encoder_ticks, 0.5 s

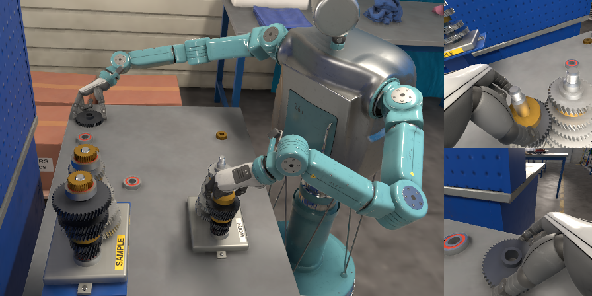R joints 53 60 -36 45 113 -43 -3, 619 -561 16, 33 58 -75, 87 -50 0, 58, tips 14 -4 125, 14 94 126, 6 44 64. L joints 74 41 -48 98 74 -71 34, 582 129 154, -15 -40 -91, -94 35 0, 39, tips 15 -9 124, 15 -82 126, 6 -44 65. Torso joints 218. Base. Camera 1165 768 879, -54 -62 -57, -79 61 10
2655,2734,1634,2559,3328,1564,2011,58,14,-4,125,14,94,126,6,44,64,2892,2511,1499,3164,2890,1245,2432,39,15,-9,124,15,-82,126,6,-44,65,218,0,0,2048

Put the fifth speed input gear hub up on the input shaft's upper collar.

2641,2773,1620,2645,3311,1584,2085,43,17,40,123,18,52,121,6,45,62,2915,2514,1485,3190,2840,1214,2499,43,15,-8,124,15,-86,126,6,-44,73,219,0,0,2048
